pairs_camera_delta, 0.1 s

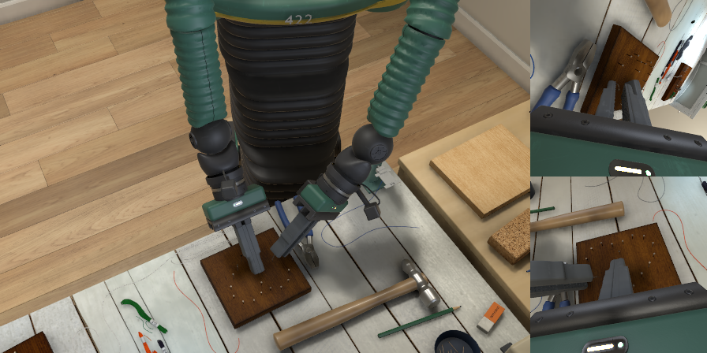R -17 167 1120, 31 93 19, -89 36 -28, 0. L 31 136 1129, -60 74 30, -50 -6 -86, 13. Camera 1780, 0 -60 -80

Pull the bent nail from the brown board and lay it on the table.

R: position x=-1 y=+6 z=+10 rotation rx=+1.4 ry=-0.3 rz=+0.3 grip=+1 | L: position x=-1 y=+4 z=+0 rotation rx=+0.2 ry=+0.0 rz=+0.0
